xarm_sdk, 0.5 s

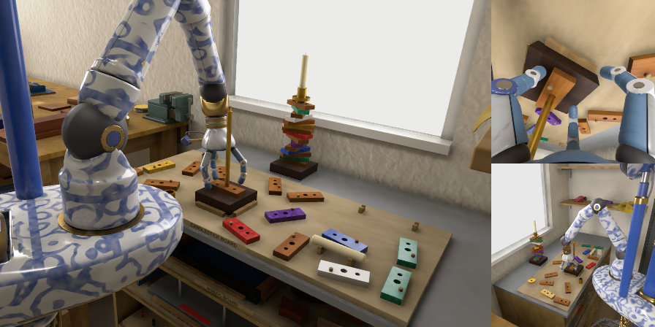R 407 173 66, 5 -16 -99, 92 40 -2, 92, tips 0 -54 146, 47 27 146, -46 27 147. Base. Camera -49 -721 499, 48 80 -36, 87 -49 5
arm.set_servo_cartesian([407.3, 172.7, 66.1, -178.8, 9.4, 113.6])
arm.set_gripper_position(549)
arm.move_thumb(0.0, -54.3, 146.5)
arm.move_index(46.7, 27.2, 146.4)
arm.move_middle(-46.0, 26.8, 147.1)
base.move(0.0, 0.0, 0.0)

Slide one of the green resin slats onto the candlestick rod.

arm.set_servo_cartesian([405.3, 187.6, 83.8, -178.8, 9.4, 113.3])
arm.move_thumb(0.0, -54.0, 146.5)
arm.move_index(47.3, 27.5, 146.4)
arm.move_middle(-46.0, 26.6, 146.8)
